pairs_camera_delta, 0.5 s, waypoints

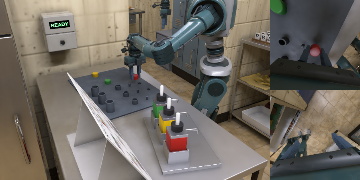R 217 -477 1804, 2 89 45, 25 -44 86, 110. L 2 -77 1361, 2 89 45, 84 -26 48, 34. Base. Camera 1475, -2 -89 -45

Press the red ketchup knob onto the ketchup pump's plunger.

R: position x=+0 y=+0 z=+0 | L: position x=+35 y=-4 z=-190 rotation rx=-0.2 ry=-16.3 rz=-8.3 grip=-9 | base forward=+0 left=+0 turn_left=+0.0
